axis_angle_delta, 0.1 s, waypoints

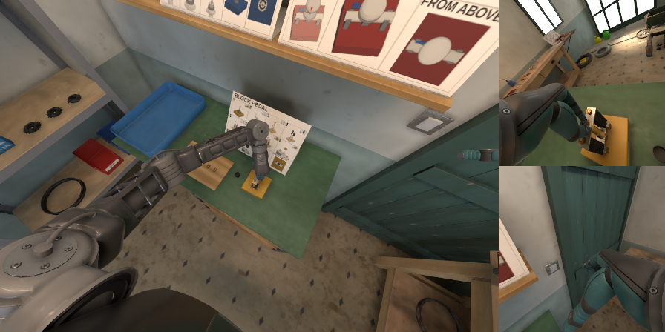R 539 -258 612, 49 29 -82, 50 -87 0, 96, tips 15 -12 123, 21 106 124, 4 106 125, -13 107 122. L 491 150 143, 1 -1 -100, 74 67 0, 4, tips 16 -33 124, 16 -60 126, 6 -44 68, -10 -41 60. Base. Head 31 64. Camera 213 32 846, 38 22 -90, 51 -86 0

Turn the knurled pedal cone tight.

right position: 0.0 0.0 0.0; rotation: -0.28 0.26 0.92 0.4
left position: 0.0 -0.1 0.1; rotation: 0.04 0.03 -1.00 10.0; gripper: 0.1; thumb: -0.2 -0.1 -0.1; index: 0.0 0.2 -0.1; middle: 0.0 0.0 0.1; ring: 0.0 0.0 0.2
base: 0.0 0.0 0.0
